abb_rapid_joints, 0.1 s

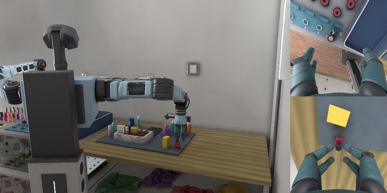R joints 78 127 -98 111 90 -71 1, 197 -585 78, 0 -1 -100, 95 -31 0, 21, tips 19 -18 131, 19 19 131, -19 19 131, -19 -19 131. L joints 110 53 -99 89 -78 97 -54, 508 285 254, 0 0 -100, 0 -100 0, 112, tips 19 66 131, 19 -66 131, -19 -66 131, -19 66 131. Torso joints 663. Base. Camera -1180 -402 599, 98 1 -20, 0 -100 -2
T_ROB_R: MoveAbsJ [78.0,127.3,-98.0,110.7,90.4,-70.9,0.7], vmax, fine, tool0;
T_ROB_R: g_MoveTo 21.2;
T_ROB_R: Set_thumb [18.9,-18.5,131.3];
T_ROB_R: Set_index [18.6,18.9,131.0];
T_ROB_R: Set_middle [-18.6,18.8,131.1];
T_ROB_R: Set_ring [-18.6,-18.7,131.0];
T_ROB_L: MoveAbsJ [109.9,53.2,-98.9,89.1,-78.2,97.3,-54.3], vmax, fine, tool0;
T_ROB_L: g_MoveTo 111.7;
T_ROB_L: Set_thumb [18.6,66.1,131.0];
T_ROB_L: Set_index [18.6,-66.1,131.0];
T_ROB_L: Set_middle [-18.6,-66.1,131.0];
T_ROB_L: Set_ring [-18.6,66.1,131.0];
Set_torso [663.0];
Set_base [0.0,0.0,0.0];

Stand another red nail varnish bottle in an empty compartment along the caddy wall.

T_ROB_R: MoveAbsJ [77.9,127.1,-98.6,110.5,90.2,-70.1,0.8], vmax, fine, tool0;
T_ROB_R: g_MoveTo 11.1;
T_ROB_R: Set_thumb [18.9,-12.5,131.3];
T_ROB_R: Set_index [18.6,14.7,131.0];
T_ROB_R: Set_middle [-18.6,14.6,131.1];
T_ROB_R: Set_ring [-18.6,-14.5,131.0];
Set_base [0.0,-0.1,0.0];
